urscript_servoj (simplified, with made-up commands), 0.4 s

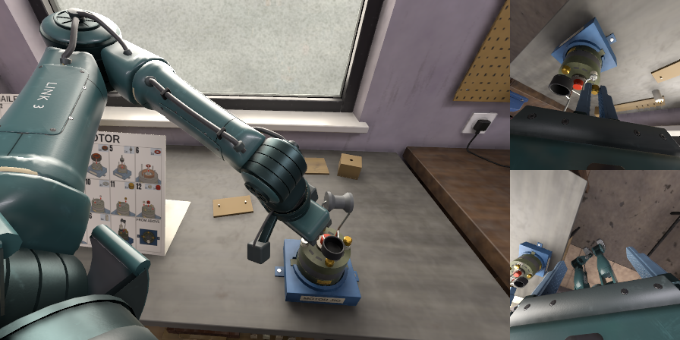R joints 108 65 -84 122 -71 105 -98, 351 -261 284, 1 0 -100, -37 -93 0, 110. L joints 118 43 -118 138 70 -65 85, 379 125 173, 42 -11 -90, 25 97 0, 14. Torso joints 435. Base. Camera 102 48 526, 66 44 -61, 55 -83 0
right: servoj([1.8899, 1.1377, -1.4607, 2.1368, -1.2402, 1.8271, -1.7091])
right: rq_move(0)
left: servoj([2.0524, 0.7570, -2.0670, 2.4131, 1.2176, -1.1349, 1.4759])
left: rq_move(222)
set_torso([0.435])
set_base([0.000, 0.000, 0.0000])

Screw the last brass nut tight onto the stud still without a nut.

right: servoj([1.8903, 1.1374, -1.4604, 2.1357, -1.2396, 1.8279, -1.7094])
left: servoj([2.0551, 0.7521, -2.0794, 2.4126, 1.2078, -1.1264, 1.4836])
left: rq_move(254)
set_base([0.000, 0.000, 0.0001])
